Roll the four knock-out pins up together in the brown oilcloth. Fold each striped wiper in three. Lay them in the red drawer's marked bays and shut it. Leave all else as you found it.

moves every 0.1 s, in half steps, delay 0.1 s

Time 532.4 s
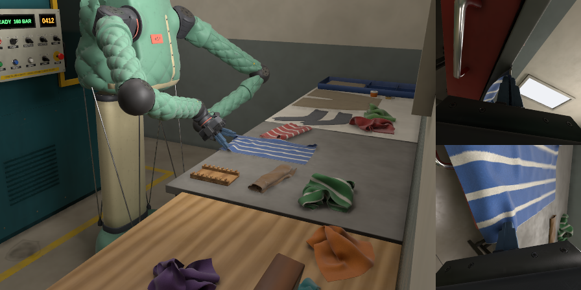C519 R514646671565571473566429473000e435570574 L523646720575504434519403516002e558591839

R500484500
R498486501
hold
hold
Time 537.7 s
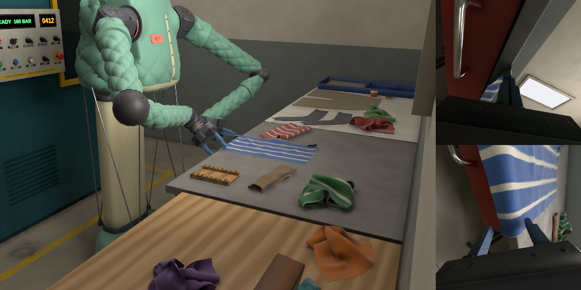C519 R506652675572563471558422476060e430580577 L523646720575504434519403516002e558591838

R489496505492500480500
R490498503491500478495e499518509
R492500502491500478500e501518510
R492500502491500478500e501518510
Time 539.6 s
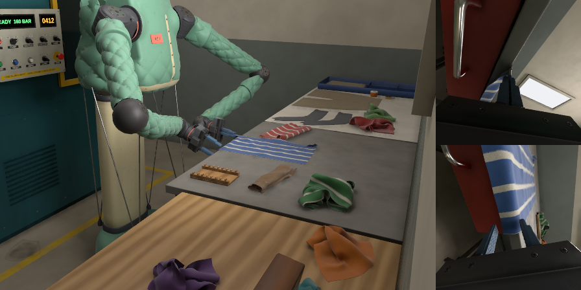C519 R503652676584541466538409484047e428587581 L523646720575504434519403516002e558591839

R498498501494500487503
R498498501492500481500e482526510
R498498501491500478500e466538513
R498500499490500476500
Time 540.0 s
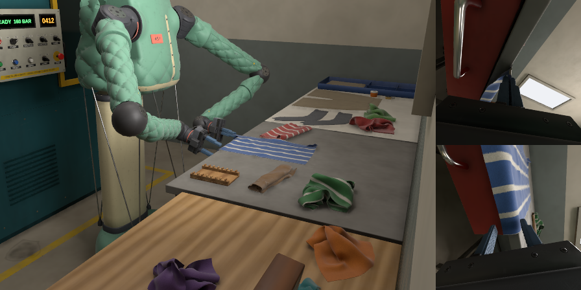C519 R504652676588529464527404489050e425593583 L523646720575504434519403516002e558591838

R498498501490500474500e473534515
R502496499490500474500e467536514
R503496497490500476500
R505494496490500476500
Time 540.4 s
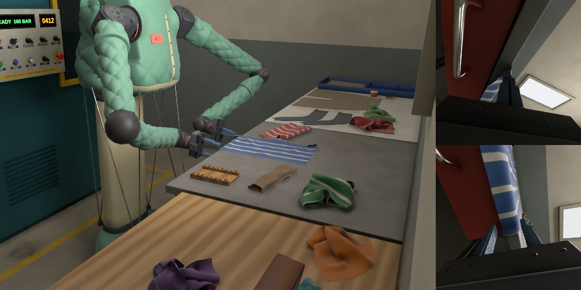C519 R504652676592511462510401496050e420599586 L523646720575504434519403516002e558591839

R504492499492500480492e488518510
R500488500494500487500e483514505
R496484499498500494489
R492482502
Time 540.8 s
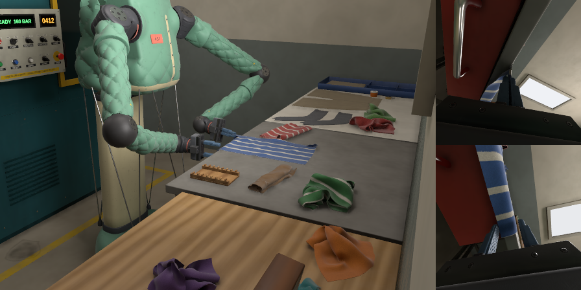C519 R505650676592500462500400500038e417602587 L523646720575503434519403516002e559591839

R490484503500500500494
R491486505501500502500
R491486505501500504493
R490486503502500506500
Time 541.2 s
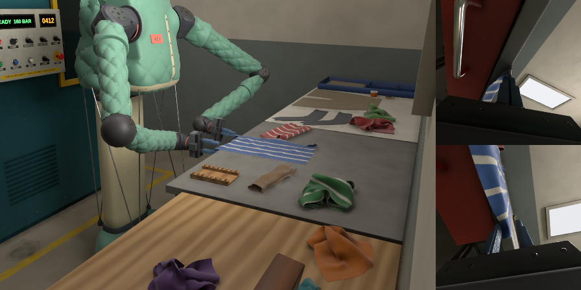C519 R503647677592501462501400499025e417602587 L523646720575503434519403516002e558591839

R492488502502500508497
R496490501502500508500
R500492500
R499494498501500502500
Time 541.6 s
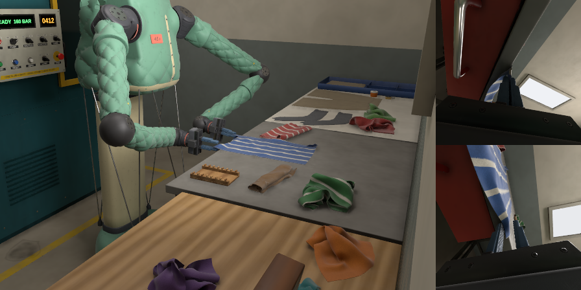C519 R503646677592507462506400498022e416600586 L523646720575503434519403516002e558591839

hold
R498498501
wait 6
R496498501499500498497
R492498500499500496495
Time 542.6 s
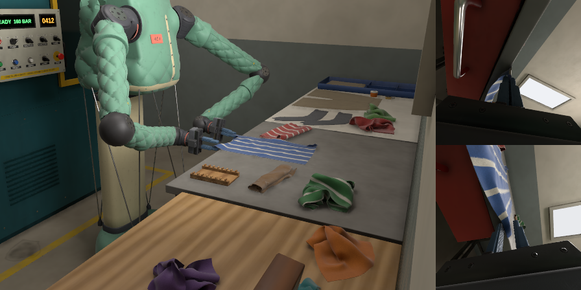C519 R503645677592506462506400498022e415600585 L523646720575504434519403516002e559591839

R490500501498500494500
R492500500
R494500502499500498496
R496500501499500498492
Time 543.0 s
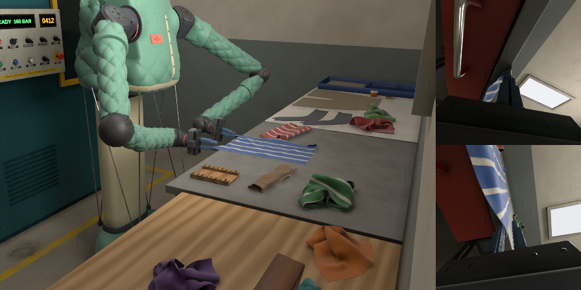C519 R501646677592504462504400499013e415601586 L523646720575503434519403516002e559591839

R498502501e508496500
R499502498500500500500
hold
R498500501500500500493
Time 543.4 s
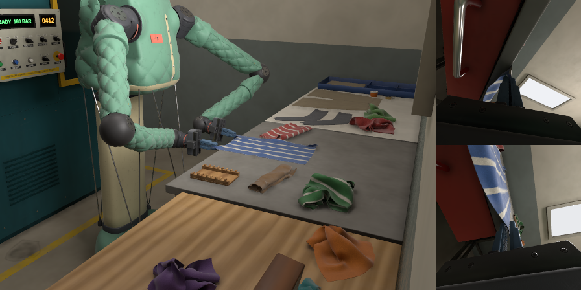C519 R501646677592504462503400499007e415601586 L523646720575503434519403516002e558591838

R498500501
hold
hold
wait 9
R500496500501500502500 L500494500497500505500
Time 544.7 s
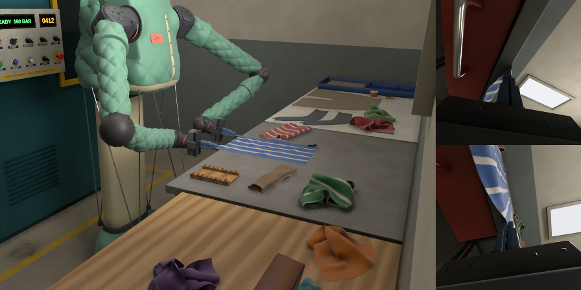C519 R501647677593503462503400499002e415601586 L523646720575503434519403516002e558591838

R501492498502500506500 L502490499491498513500
R505488494503500510500 L504486499488496521500
R505486494505500511500 L504486499485494527500
R507486496505500511500 L506484498484494530500
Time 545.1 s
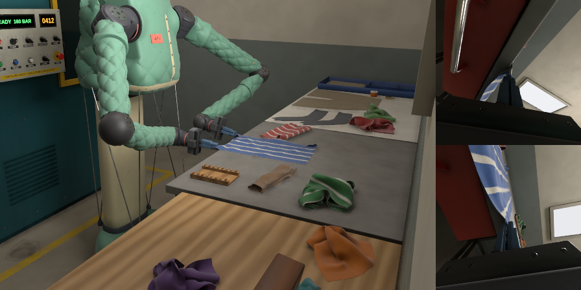C519 R502645676592510462509400496002e415599584 L524644719576509436531408524002e558590841

R507486496505500511500 L506484498484494530500
R506486494504500511500 L506484498484494528500
R506486494504500511500 L506484498484492528500e504490511
R506486492505500511500 L508484498482492529500e504490507
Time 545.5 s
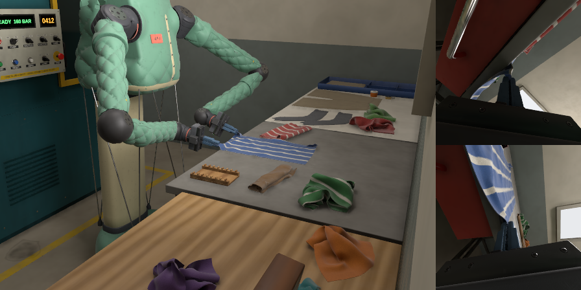C519 R504643675591518463517402493002e415596582 L525641719576518438548420536002e557589844

R508486491505500511500 L508484498484490528500
R506486494505500511500e509478489 L508486498484488528500
R506488494504500511500 L508486498484486528500
R506488494504502513500 L510486499483486526500
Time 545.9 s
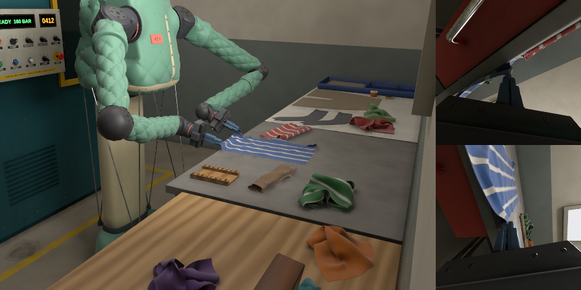C519 R506640673589526463524403490002e416592580 L527639718577526441559436549002e557588846

R508488493506502513500 L510486499483486526500
R508488493505502511500 L510486497483486526500
R508488491505500511500 L508486498483486526500
R508488491504500511500 L508488498485486526500
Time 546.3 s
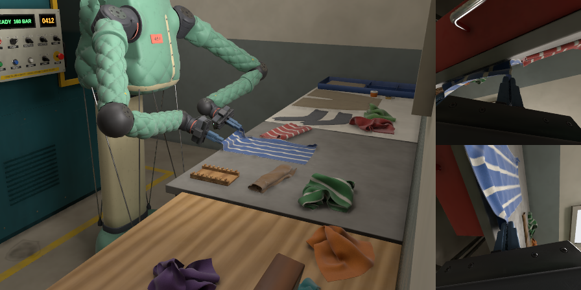C519 R508639672586535464532406486002e416590579 L530637718577534446564455562002e556588848

R508486491504500511500 L510488497485486526500
R506488492505500511500 L510486497483486526500
R506488492505502511500 L510486497483486526500
R508486493505502511500 L508486498484484528500
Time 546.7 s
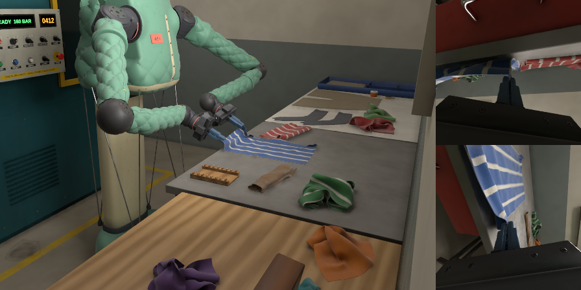C519 R510636670583543465539410483002e416586577 L532634717575542449564474572002e555588850

R508486493504500513500 L510486497485484526500e504494499
R508486493504500513500e514474490 L510484497484482524500e505496494
R508484491506502513500e514474490 L511484496486478523500
R508484491506502513500 L510484497486478523500
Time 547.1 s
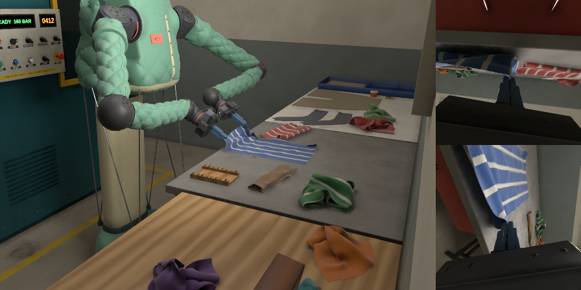C519 R512634668579551466547414479002e419582575 L535632717573551454556494582002e555587850

R506484492506502513500 L511484496486478521500
R508484493505500511500 L512482498486478521500
R508482493505500511500 L511482496486478521500
R508484493506502513500 L511482496486478521500
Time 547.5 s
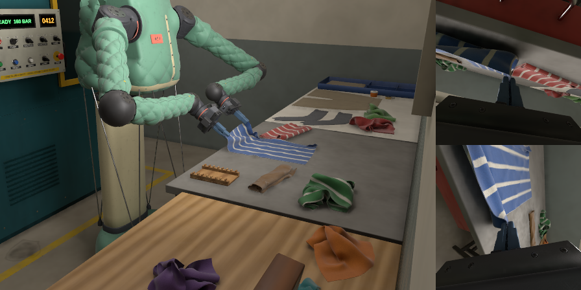C519 R514631667574558467553419476002e419579574 L537629716571557459545508589002e555589850

R508484493506502513500 L510484497486478521500
R508482493506502513500 L510484497486478523500
R506482492506502513500 L510484497486478523500
R506482492506502513500 L511482496486478521500
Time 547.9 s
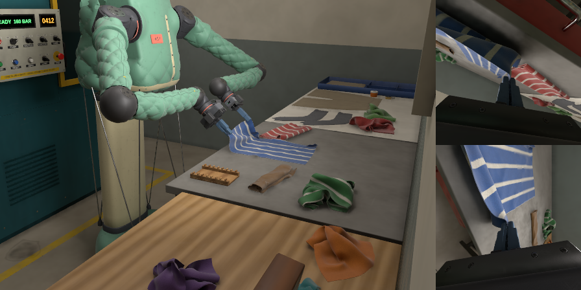C519 R516628665568567469561426472002e421574572 L540626715567565464525525593002e554590849

R506484492504500513500 L510482497486478521500
R508482493504500513500 L510482497486478521500
R506484494505502511500e513476494 L508484498488478521500
R501488498504502507500 L504490499491486513500
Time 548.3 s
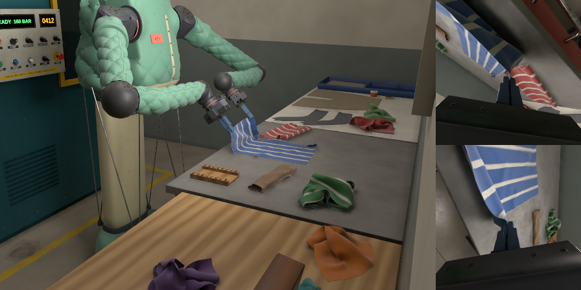C519 R518625664561574471567433469002e423570571 L542623714562572468506537593002e554591849

hold
R498498501
hold
R498496501 L500496500499498502500
R501490498502500506500 L503490497497490509500
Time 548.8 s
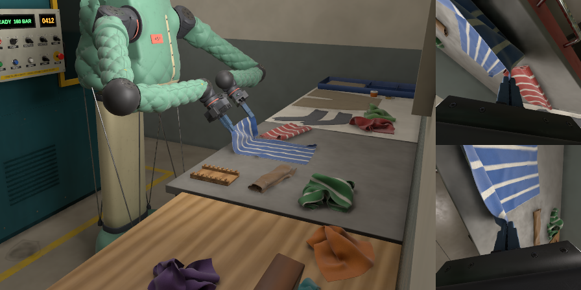C519 R518624663560575472568434468002e424569571 L542622714561573468503539592002e554591849

R505482494505500509500 L505482496492482515500
R506476492506500513500 L507476496491474517500
R504474493506500513500 L507474496493472519500
R504472493506502513500 L506472494493470519500
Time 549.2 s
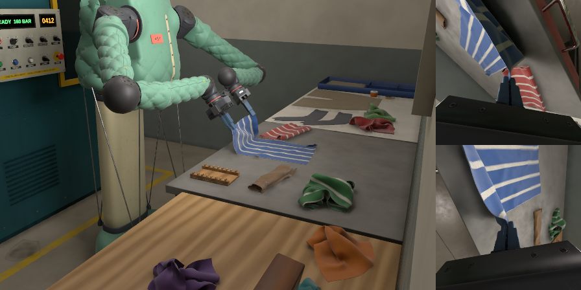C519 R519621662555579474572439466002e425565569 L544619713557577472486543589002e554593845

R502474493506502513500 L507470496495470516500
R504472493506502513500 L505470496495470516500
R504470493506500513500 L505470496495470516500
R502470493506500513500 L505472494493472519500
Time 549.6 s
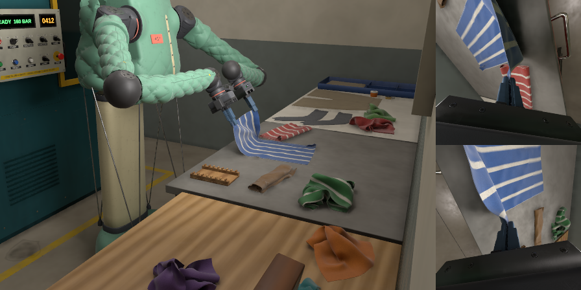C519 R520616660547585477576447463002e426561568 L546614712551584480462543582002e555596839

R502470493506502513500 L505472494493472519500
R503470495507502515500 L505472494493470519500e506508467
R505470494507502515500 L505472494495470516500e517492468
R503470495506500513500 L505470494495470516500e525476473
